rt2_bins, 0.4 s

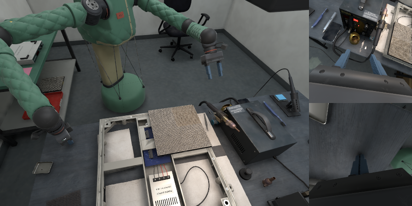R 519 -899 13, 2 7 -100, -96 28 0, 2. L 976 -231 183, 55 -38 -74, -58 -82 0, 60. Camera 1059 -1004 727, -35 57 -74, 84 54 2

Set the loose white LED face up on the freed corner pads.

0 129 128 131 128 128 128 241 128 128 128 128 128 128 116
